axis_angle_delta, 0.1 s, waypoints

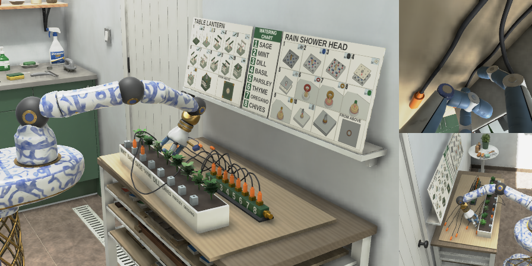R 544 -40 873, -49 16 -86, -86 3 50, 40, tips 0 28 102, 24 16 147, -23 13 147. Base. Camera -369 -1752 1623, 50 81 -31, 85 -53 0

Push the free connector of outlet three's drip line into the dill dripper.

position: 2.9 1.7 0.0; rotation: -0.03 -1.00 -0.05 6.1; gripper: 3.4; thumb: 0.0 0.0 0.0; index: -0.5 -1.1 -0.4; middle: 0.0 -0.1 0.0
base: 0.0 0.0 0.0
